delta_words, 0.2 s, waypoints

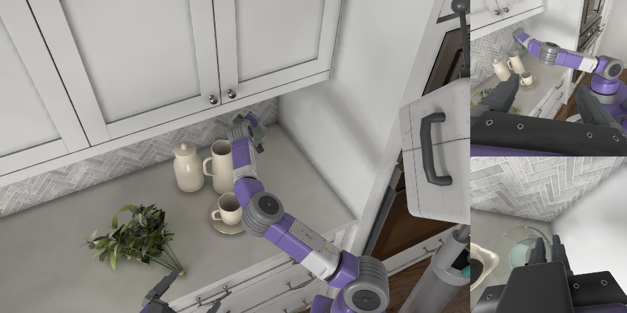R 11 996 1105, 13 50 86, 68 -67 29, 15. L -114 767 344, 44 36 82, 80 25 -54, 94. Camera 1304, -3 73 68, 100 4 0

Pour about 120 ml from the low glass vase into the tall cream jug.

R left 10 up 7 near 5 tipaway 2 tipright 5 close 15 L near 1
